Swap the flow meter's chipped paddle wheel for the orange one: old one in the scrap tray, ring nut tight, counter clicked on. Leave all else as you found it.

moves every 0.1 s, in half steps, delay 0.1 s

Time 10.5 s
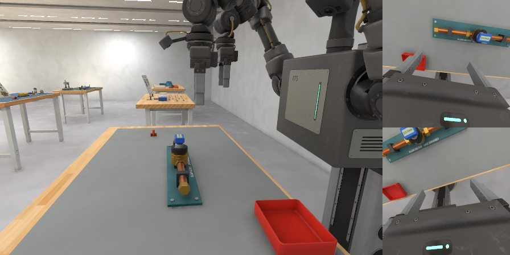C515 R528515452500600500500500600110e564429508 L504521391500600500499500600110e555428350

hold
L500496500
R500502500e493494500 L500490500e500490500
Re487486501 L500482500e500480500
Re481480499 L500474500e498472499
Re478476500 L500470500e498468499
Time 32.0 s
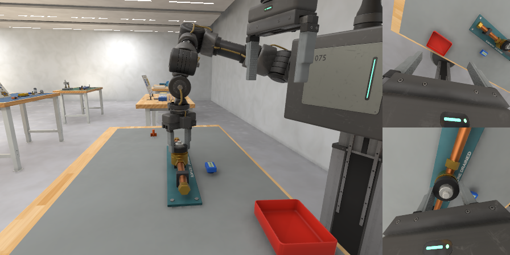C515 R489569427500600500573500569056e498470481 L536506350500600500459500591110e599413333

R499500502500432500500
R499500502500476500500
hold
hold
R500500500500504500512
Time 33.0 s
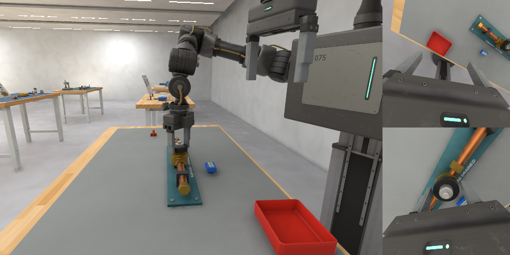C515 R489569428500600500569500572068e498471481 L536506350500600500459500591110e599412333

R500498500500612500500e499506502
R501500498500612500500
R501500498500614500500
R500500500500614500500
R500498500500614500500
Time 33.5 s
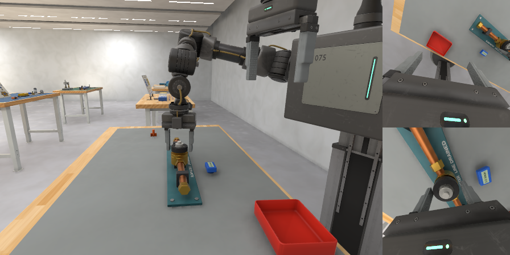C515 R489568427500600500597500476068e497474482 L536506350500600500459500591110e599412333

R502500501500610500500e499506504
R500500500500612500500
R500500500500612500500
R500500500500612500500e501494498
R500500500500610500500
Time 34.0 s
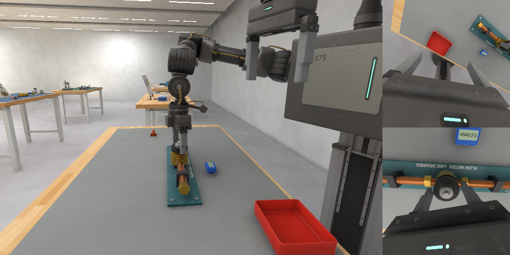C515 R489569428500600500529500404068e497477484 L536506350500600500459500591110e599413333

R501498498502612501500e499498497
R501500498500612500500
R500500500500612500500e500500500
R501500503500612500500e503484492
R502500501500612500500
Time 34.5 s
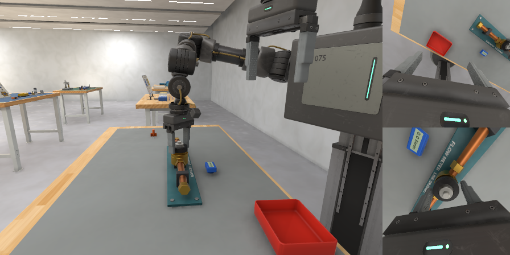C515 R489569428500600500433500426068e497477483 L536506350500600500459500591110e599413333

R501498498500612500500
R500500500500612500500
R500500500500614500500e501496496
R500502500500614500500e502484497
R501498498500612500500
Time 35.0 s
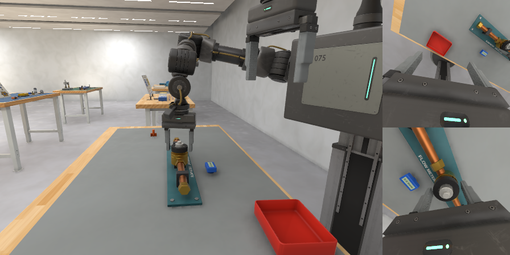C515 R489569428500600500402500521068e497477483 L536506350500600500459500591110e599413333

R501498498500610500500
R500500500500606500480e498508506
R499500502500570500500
R500500500500520500500
R503500499500460500500
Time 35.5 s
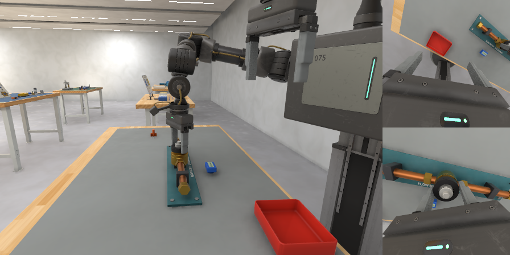C515 R489568428500600500448500585057e496477483 L536506350500600500459500591110e599413333

R500500500500412500500
R500500500500388500500e502486497
R500500500500384500500
R500500500500386500500
R500500500500388500500e502488497
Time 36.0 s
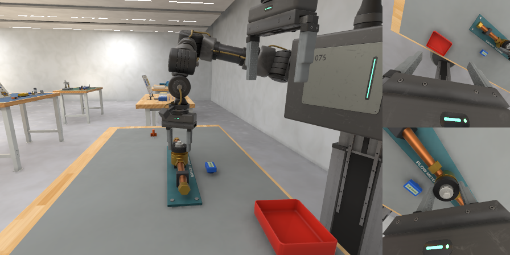C515 R489568427500600500402500518056e497475483 L536506350500600500459500591110e599412333

R500500500500388500500
R500500500500388500500
R500500500501386498500e503486492
R500500500501386498500
R500500500501388498500
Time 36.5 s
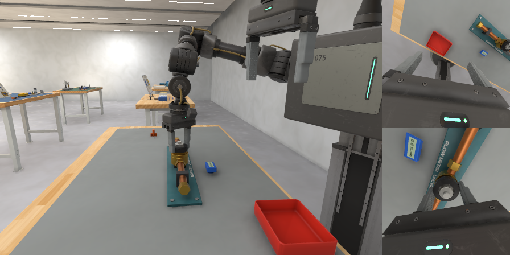C515 R489568428500600500435500424056e497472482 L536506350500600500459500591110e599413333

R500500500500388500500e504482491
R500500500500388500500
R500500500500384500500e500500500
R500500500500386500500
R500500500500388500500
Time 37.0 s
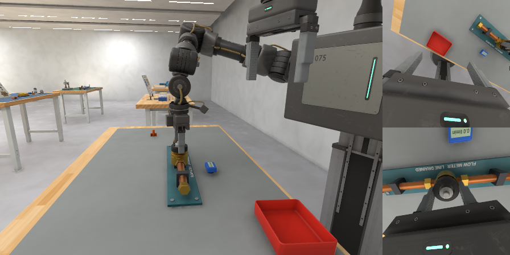C515 R489568428500600500534500406056e498469481 L536506350500600500459500591110e599413333

R500500500502386501500
R500500500502386501500e497508501
R500500500500388500500
R500500500500388500500
R500500500500386500500
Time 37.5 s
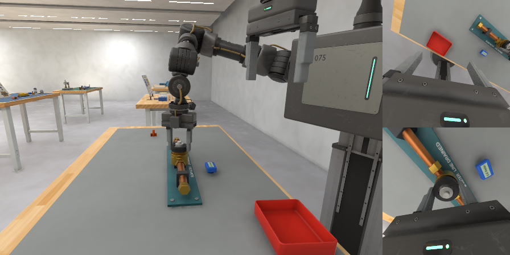C515 R489568428500600500598500481056e498470481 L536506350500600500459500591110e599412333

R500500500500386500500e500502500
R500500500500388500500
R500500500500386500500
R500500500500386500500
R500500500500396500500
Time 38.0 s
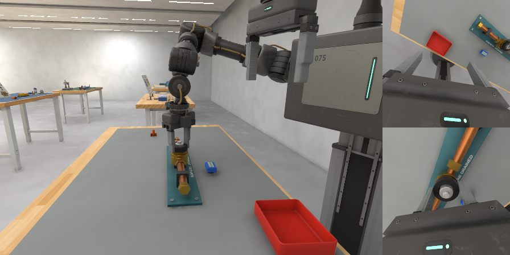C515 R489568428500600500565500576056e498469480 L536506350500600500459500591110e599413333

R500500500500434500500
R500500500500476500500
hold
hold
R500502500500504500511
R500502500500514500500
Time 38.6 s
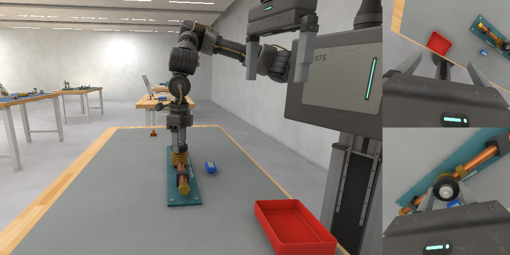C515 R489568428500600500530500595056e498468480 L536506350500600500459500591110e599413333

R500502500500552500500
R500500500500590500500
R500500500500610500500
R500500500500612500500
R502500501500612500500e499506502
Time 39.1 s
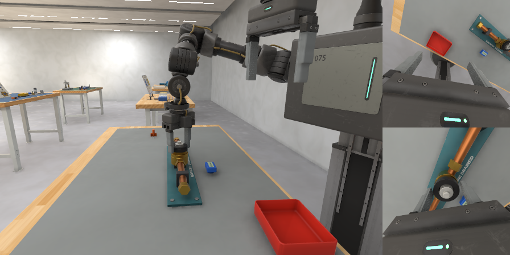C515 R489568428500600500577500564067e498470481 L536506350500600500459500591110e599413333

R501498498500612500500
R501498498502614501500
R500500500502614501500
R500500500499612502500
R502500501499612502500
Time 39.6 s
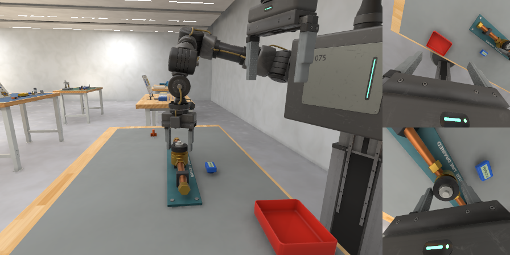C515 R489568427500600501594500465067e497473482 L536506350500600500459500591110e599413333

R502500501500612500500e499508502
R500500500500612500500
R498500499500614500500
R500500500500614500500e499506502
R500500500500614500500e502488494
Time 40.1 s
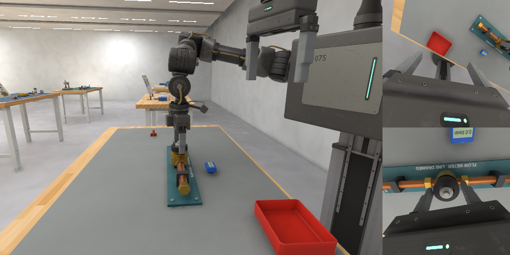C515 R489568428500600500518500402067e497477483 L536506350500600500459500591110e599413333

R501500498500614500500
R501498498500614500500e500502500
R502500501500614500500
R499500502500612500500e501496498
R500500500500612500500e502486494
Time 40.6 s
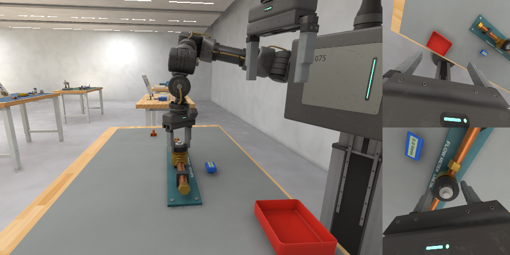C515 R489568427500600500423500436067e497477483 L536506350500600500459500591110e600413333

R500498500500614500500
R503500499500614500500
R500502500500612500500e498512503
R500500500500604500480e501492498
R500500500500570500500e502486497
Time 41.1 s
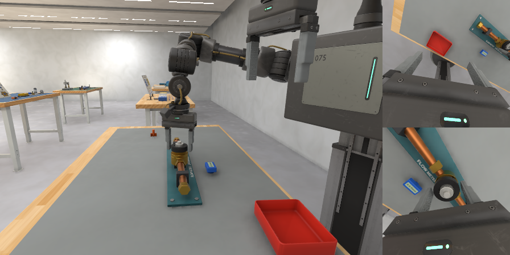C515 R489568428500600500406500534067e497477483 L536506350500600500459500591110e599413333

R502498501500522500500
R501498498500460500500
R500498500500414500500e502488497
R500498500500394500500
R500498500500390500500
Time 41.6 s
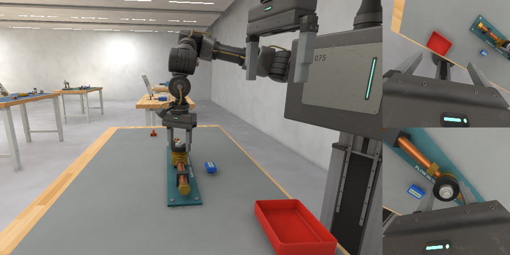C515 R489568428500600500406500534057e497474483 L536506350500600500459500591110e599413333

R500498500500390500500e503484495
R500498500500390500500
R500498500500390500500
R500498500500390500500e504484491
R500498500500392500500
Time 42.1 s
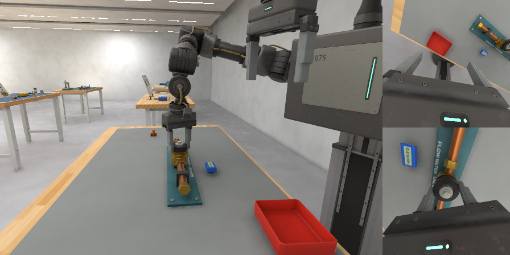C515 R489568428500600500422500437057e498471482 L536506350500600500459500591110e599413333

R500498500500390500500
R500498500500388500500e499506502
R500498500500390500500
R500498500500392500500
R500498500502388501500
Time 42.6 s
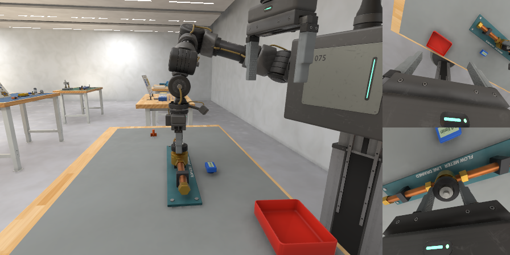C515 R489568428500600500511500401057e498470481 L536506350500600500459500591110e599413333

R500498500500390500500e499506502
R500498500500390500500
R500498500500390500500
R500498500500390500500
R500500500500390500500
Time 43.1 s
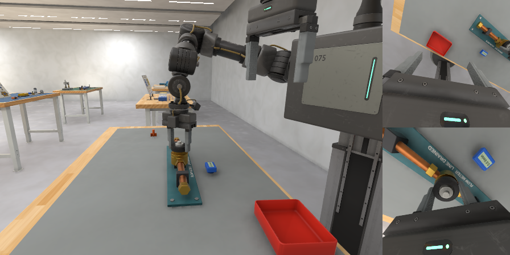C515 R489568427500600500591500458057e498470481 L536506350500600500459500591110e599413333

R500500500500388500500e499504502
R500500500500390500500
R500500500500390500500
R500500500500390500500
R500498500500394500500
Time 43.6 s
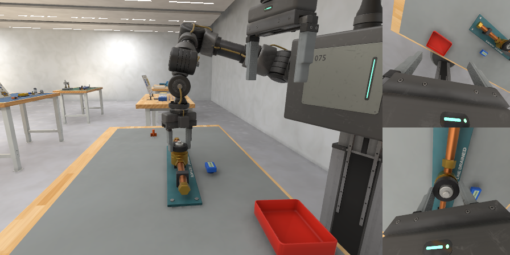C515 R489568428500600500583500555057e498469480 L536506350500600500459500591110e599413333

R502496501500420500500
R502494501500450500500
R500496500500476500500
R500498500500492500500
hold
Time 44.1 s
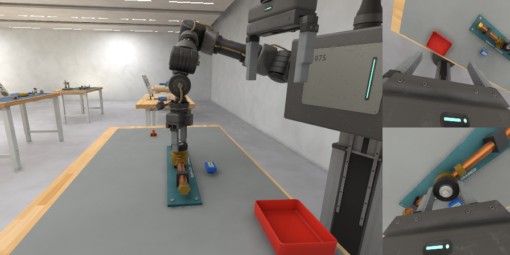C515 R489567428500600500535500594057e499467480 L536506350500600500459500591110e599413333

hold
R500502500
R500504500500500500514
hold
hold
hold
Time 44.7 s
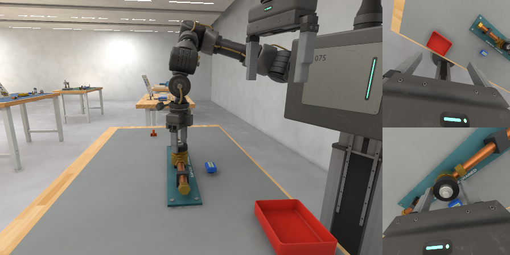C515 R489568428500600500534500594071e498468480 L536506350500600500459500591110e599413333

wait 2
R501488498
R501478498e507480500
R500474500
R502478501
R502484501
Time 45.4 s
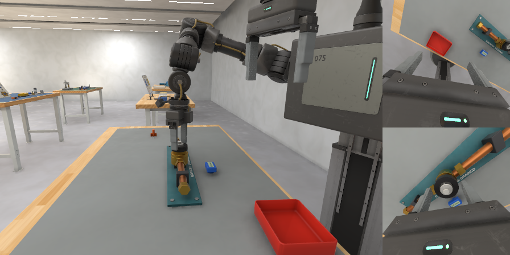C515 R489564428500600500535500594071e500465480 L536506350500600500459500591110e600413333

R500492500
hold
hold
R500500500500500500460
R500500500500500500460
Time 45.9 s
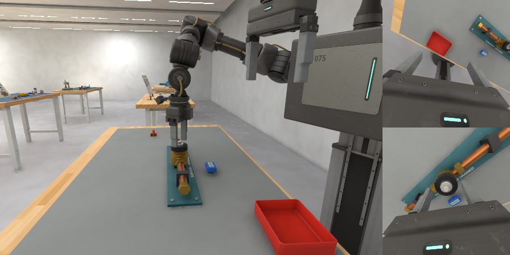C515 R489562427500600500535500594071e500463481 L536506350500600500459500591110e600413333

R502500501500500500460
R502500501500500500460
R500500500500500500463
hold
hold
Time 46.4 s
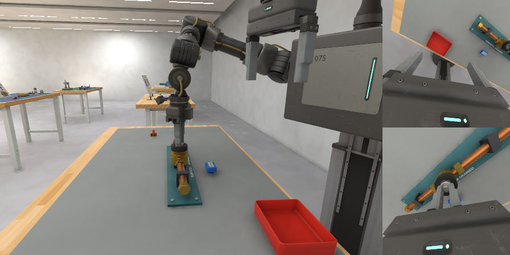C515 R489562428500600500535500594013e500463481 L536506350500600500459500591110e600413333

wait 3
R500492500
R500484500
R500484500
R501486498
R501482498
